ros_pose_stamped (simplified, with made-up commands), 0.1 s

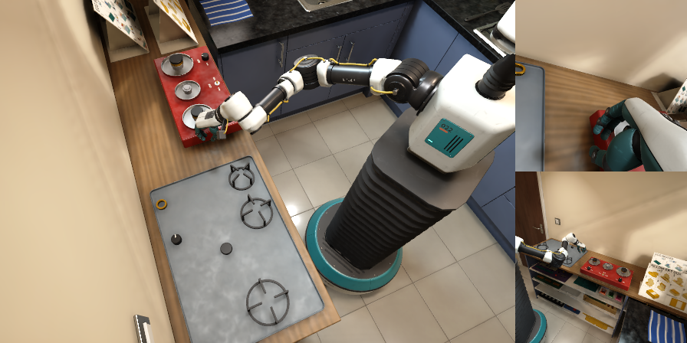R 418 -626 1056, 3 -5 -100, 47 -88 6, 16, tips 15 32 124, 23 64 125, 6 63 124, -10 40 66, -21 39 59. Base. Camera 769 -45 1975, -35 -34 -87, -69 73 0
pose: {position: {x: 0.4182, y: -0.6261, z: 1.0560}, orientation: {x: 0.969, y: 0.244, z: 0.006, w: 0.029}}
gripper: {position: 0.0163}
thumb: {thumb_x: 0.0155, thumb_y: 0.0319, thumb_z: 0.1237}
index: {index_x: 0.0233, index_y: 0.0637, index_z: 0.1248}
middle: {middle_x: 0.0059, middle_y: 0.0627, middle_z: 0.1245}
ring: {ring_x: -0.0098, ring_y: 0.0404, ring_z: 0.0655}
little: {little_x: -0.0212, little_y: 0.0394, little_z: 0.0595}
base: {forward: 0.0000, left: 0.0000, turn_left: 0.000}

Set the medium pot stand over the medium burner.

pose: {position: {x: 0.4343, y: -0.5776, z: 1.0511}, orientation: {x: 0.947, y: 0.320, z: 0.013, w: 0.036}}
gripper: {position: 0.0047}
thumb: {thumb_x: 0.0164, thumb_y: 0.0413, thumb_z: 0.1208}
index: {index_x: 0.0229, index_y: 0.0578, index_z: 0.1234}
middle: {middle_x: 0.0060, middle_y: 0.0574, middle_z: 0.1231}
ring: {ring_x: -0.0098, ring_y: 0.0403, ring_z: 0.0631}
little: {little_x: -0.0213, little_y: 0.0394, little_z: 0.0570}
base: {forward: 0.0000, left: 0.0001, turn_left: 0.000}
